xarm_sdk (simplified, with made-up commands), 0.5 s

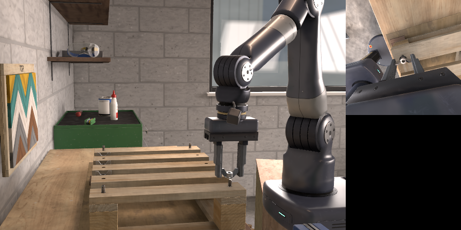R 365 206 168, 1 -1 -100, 100 4 1, 40. Base. Camera 634 1035 403, -16 -98 -13, -99 17 1
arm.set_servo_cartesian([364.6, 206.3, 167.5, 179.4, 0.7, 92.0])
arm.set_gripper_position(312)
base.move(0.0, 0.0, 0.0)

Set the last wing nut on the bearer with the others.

arm.set_servo_cartesian([459.6, 204.3, 179.5, 179.7, 0.3, 93.1])
arm.set_gripper_position(219)
base.move(0.0, -0.1, 0.0)
